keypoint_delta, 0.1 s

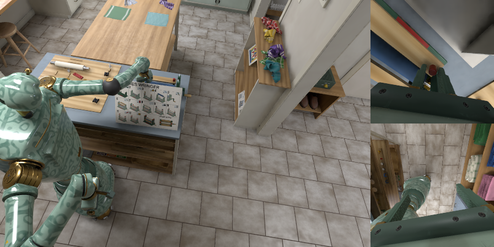R -291 947 203, 0 100 0, 11 0 -99, 110. L -188 1107 1009, 0 100 1, -92 0 -39, 28. Base. Camera 1219, 7 84 54, 100 -9 0

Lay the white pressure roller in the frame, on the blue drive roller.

R500500500 L500495500499501501499501501 B500500500
